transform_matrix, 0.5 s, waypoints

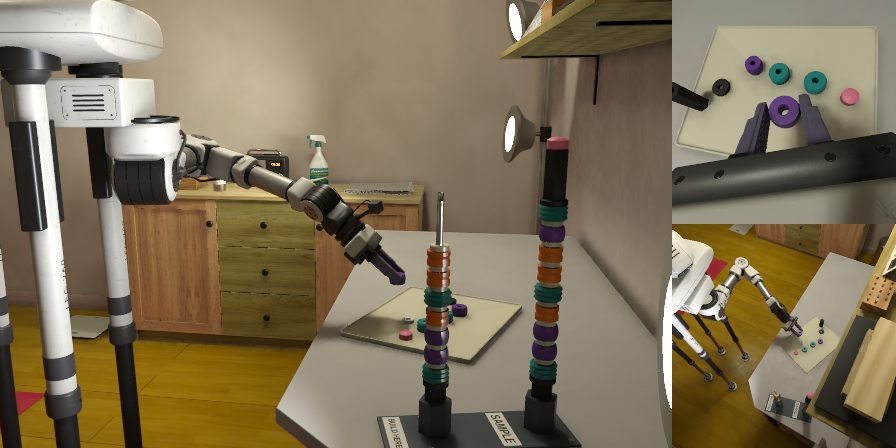R 718 134 108, 72 -17 -67, -22 -98 0, 34. Base. Camera 583 -1172 499, 0 98 -21, 100 -1 -1
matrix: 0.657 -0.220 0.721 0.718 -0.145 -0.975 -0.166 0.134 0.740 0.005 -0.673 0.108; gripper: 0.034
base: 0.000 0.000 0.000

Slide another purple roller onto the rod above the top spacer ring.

matrix: 0.626 -0.379 0.682 0.711 -0.255 -0.925 -0.280 -0.027 0.737 0.002 -0.676 0.234; gripper: 0.024
